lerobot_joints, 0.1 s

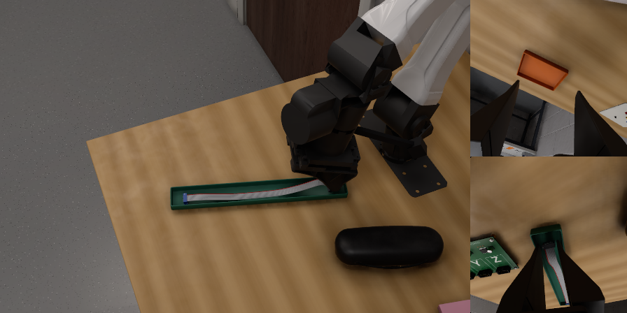R joints 13 -29 147 51 97 30, 203 -266 825, 21 -8 -97, 30 95 -1, 22. L joints -4 -7 111 55 87 14, 347 301 922, 35 -3 -94, -28 95 -13, 75. Camera 557 235 1610, -22 -60 -77, -93 37 -2
{"right_j1.pos": 13.4, "right_j2.pos": -28.6, "right_j3.pos": 146.9, "right_j4.pos": 50.7, "right_j5.pos": 97.3, "right_j6.pos": 30.2, "right_grip.pos": 30, "left_j1.pos": -4.2, "left_j2.pos": -6.8, "left_j3.pos": 111.0, "left_j4.pos": 55.3, "left_j5.pos": 87.0, "left_j6.pos": 14.3, "left_grip.pos": 100}

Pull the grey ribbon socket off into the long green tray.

{"right_j1.pos": 13.2, "right_j2.pos": -28.5, "right_j3.pos": 145.0, "right_j4.pos": 54.0, "right_j5.pos": 96.5, "right_j6.pos": 29.8, "right_grip.pos": 30, "left_j1.pos": -4.2, "left_j2.pos": -6.8, "left_j3.pos": 111.0, "left_j4.pos": 55.4, "left_j5.pos": 87.0, "left_j6.pos": 14.3, "left_grip.pos": 100}
